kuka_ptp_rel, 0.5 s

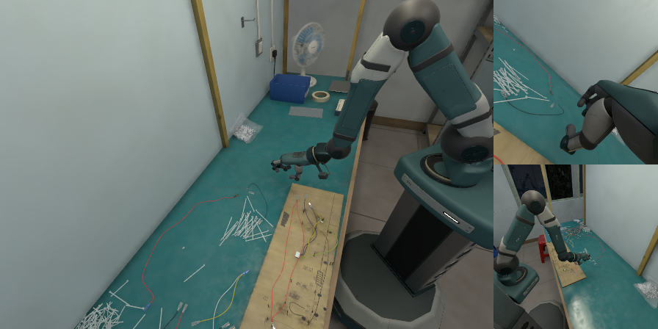R joints 41 34 139 -48 2, 431 -298 120, 25 -19 -95, 70 -64 31, 26, tips 16 18 107, 16 76 108, 6 43 74. Torso joints 623. Camera 731 270 775, -20 -71 -68, -94 34 -8

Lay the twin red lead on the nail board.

PTP_REL {A1 0.11, A2 2.89, A3 -3.22, A4 -14.08, A5 -0.04}
